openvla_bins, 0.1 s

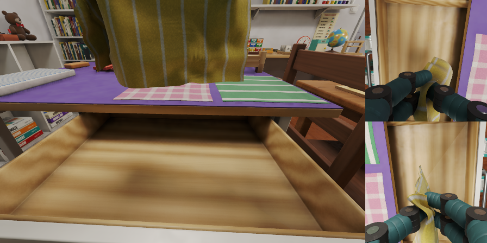R 61 -165 170, 0 88 48, -5 48 -88, 0, tips 0 -4 146, 12 5 146, -12 6 148. L -125 -166 175, -1 88 47, 4 -47 88, 0, tips 0 5 145, 12 -2 147, -12 0 147. Base. Head 3 29. Camera 916, 0 -88 -48

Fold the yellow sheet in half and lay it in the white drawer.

129 128 128 127 128 128 0 128 128 128 128 128 128 128 128 128 127 128 128 128 128 128 0 128 128 128 128 128 128 128 128 128 128 128 128 128 128
